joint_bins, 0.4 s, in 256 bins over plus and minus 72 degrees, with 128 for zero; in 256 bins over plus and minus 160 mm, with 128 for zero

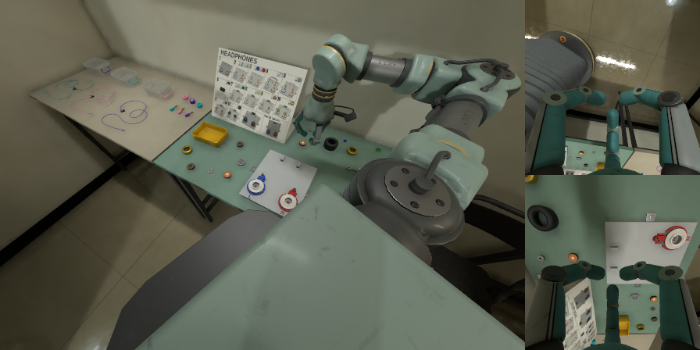R joints 90 93 -86 125 -125 114 94, 302 -460 167, -1 1 -100, 17 99 1, 24, tips 0 -20 133, 17 10 132, -17 10 132. L joints 72 80 -58 134 -128 128 74, 314 369 200, 0 0 -100, 42 91 0, 22, tips 0 19 133, 17 -10 132, -17 -9 133. Torso joints 363. Base. Head -41 55. Camera 77 -48 586, 43 -37 -82, -66 -75 0

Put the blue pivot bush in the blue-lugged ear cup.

122 136 124 100 132 115 116 43 128 128 128 128 128 128 128 128 128 129 128 128 128 128 129 127 40 128 128 128 128 128 128 128 128 128 126 128 128 128 128 128
